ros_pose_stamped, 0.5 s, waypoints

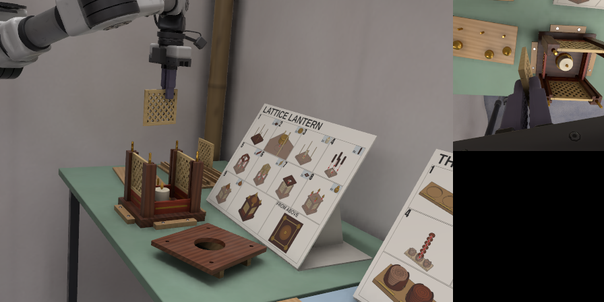R 637 -23 275, 0 0 -100, 29 -96 0, 5. Base. Camera 160 -1197 420, 48 85 -22, 88 -47 9
pose: {position: {x: 0.6369, y: -0.0229, z: 0.2751}, orientation: {x: -0.989, y: -0.146, z: -0.002, w: 0.000}}
gripper: {position: 0.0048}
base: {forward: 0.0000, left: 0.0000, turn_left: 0.000}

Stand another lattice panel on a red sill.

pose: {position: {x: 0.6125, y: -0.0728, z: 0.2339}, orientation: {x: -1.000, y: -0.015, z: 0.001, w: -0.001}}
gripper: {position: 0.0000}
base: {forward: -0.0001, left: 0.0000, turn_left: 0.000}
